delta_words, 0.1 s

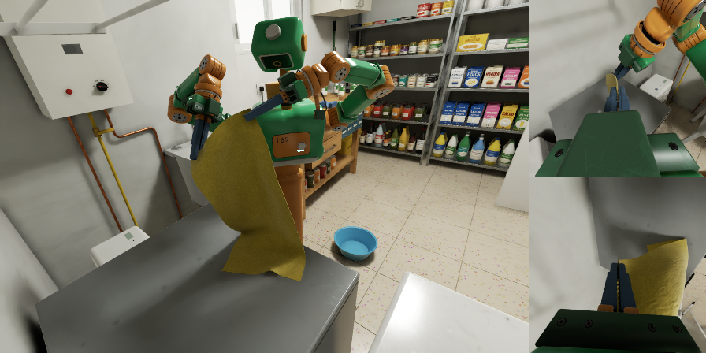R -186 208 545, -22 79 -57, 60 57 56, 2. L -49 133 579, -91 37 -17, -16 6 99, 2. Camera 510, -4 46 89, 100 9 0

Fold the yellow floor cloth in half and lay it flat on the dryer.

R left 6 up 11 near 3 tipaway 3 ccw 7 tipleft 6 close 2 L left 3 up 2 away 6 tipnear 1 cw 1 tipleft 1 close 2
